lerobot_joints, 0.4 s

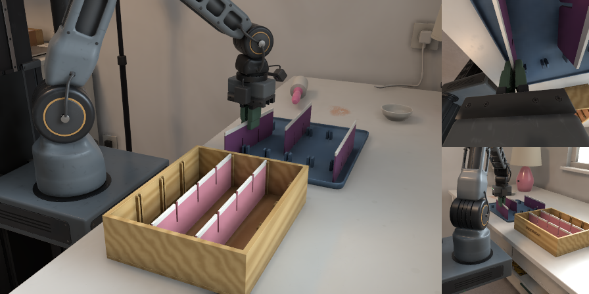R joints -46 16 113 0 51 -34, 344 290 68, 0 0 -100, 98 -18 0, 5. Torso joints 363. Base. Camera 716 -677 440, -39 84 -39, 91 42 0
{"j1.pos": -45.6, "j2.pos": 15.9, "j3.pos": 112.8, "j4.pos": 0.1, "j5.pos": 51.4, "j6.pos": -34.3, "grip.pos": 6, "t1.pos": 363.4, "forward.pos": 0.0, "left.pos": 0.0, "turn_left.pos": 0.0}

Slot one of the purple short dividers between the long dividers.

{"j1.pos": -45.6, "j2.pos": 15.1, "j3.pos": 112.3, "j4.pos": 0.1, "j5.pos": 52.6, "j6.pos": -34.3, "grip.pos": 0, "t1.pos": 363.6, "forward.pos": 0.0, "left.pos": 0.0, "turn_left.pos": 0.0}
